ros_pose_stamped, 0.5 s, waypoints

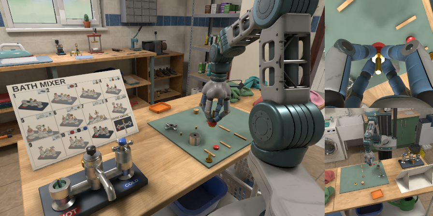R 552 -104 109, -1 0 -100, -52 85 1, 17, tips 0 -19 156, 18 0 156, 0 17 157, -18 0 157. Base. Camera -80 326 478, 87 -28 -41, -30 -95 2
pose: {position: {x: 0.5522, y: -0.1036, z: 0.1090}, orientation: {x: 0.270, y: -0.963, z: -0.003, w: 0.003}}
gripper: {position: 0.0169}
thumb: {thumb_x: 0.0000, thumb_y: -0.0189, thumb_z: 0.1560}
index: {index_x: 0.0178, index_y: 0.0000, index_z: 0.1565}
middle: {middle_x: 0.0000, middle_y: 0.0169, middle_z: 0.1569}
ring: {ring_x: -0.0181, ring_y: 0.0000, ring_z: 0.1567}
base: {forward: 0.0000, left: 0.0000, turn_left: 0.000}

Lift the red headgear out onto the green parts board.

pose: {position: {x: 0.5540, y: -0.1064, z: 0.0534}, orientation: {x: 0.267, y: -0.964, z: 0.001, w: 0.000}}
gripper: {position: 0.0022}
thumb: {thumb_x: 0.0000, thumb_y: 0.0002, thumb_z: 0.1458}
index: {index_x: -0.0141, index_y: 0.0000, index_z: 0.1344}
middle: {middle_x: 0.0000, middle_y: -0.0159, middle_z: 0.1331}
ring: {ring_x: 0.0143, ring_y: 0.0000, ring_z: 0.1346}
